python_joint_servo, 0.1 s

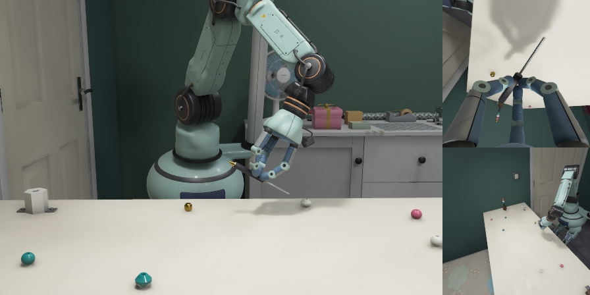R joints -23 21 99 -36 67 50, 449 60 99, 2 -51 -86, 99 -11 9, 9, tips 0 -14 147, 8 8 145, -8 8 145. Torso joints 160. Base. Camera 1399 -231 349, -96 20 -19, 21 98 -1
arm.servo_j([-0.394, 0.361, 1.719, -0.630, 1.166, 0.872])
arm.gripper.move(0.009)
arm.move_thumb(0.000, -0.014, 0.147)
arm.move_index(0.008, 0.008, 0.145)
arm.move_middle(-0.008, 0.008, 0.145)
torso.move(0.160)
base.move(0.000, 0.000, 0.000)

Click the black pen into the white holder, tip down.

arm.servo_j([-0.360, 0.333, 1.804, -0.757, 1.201, 0.567])
arm.gripper.move(0.000)
arm.move_thumb(0.000, -0.007, 0.144)
arm.move_index(0.005, 0.003, 0.143)
arm.move_middle(-0.005, 0.002, 0.143)
